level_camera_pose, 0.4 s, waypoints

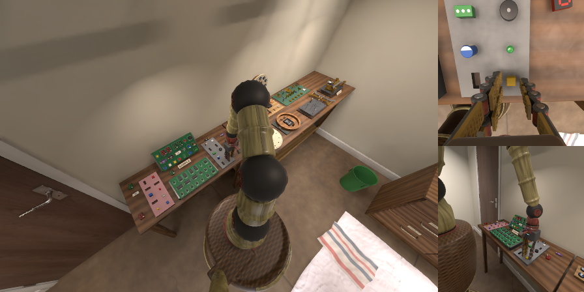R 81 910 569, 0 100 0, 77 0 63, 28. Base. Camera 959, 0 81 59, 100 0 0
R520727392500600500577500563028 B500500500

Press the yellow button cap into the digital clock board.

R520730392500600500577500563028
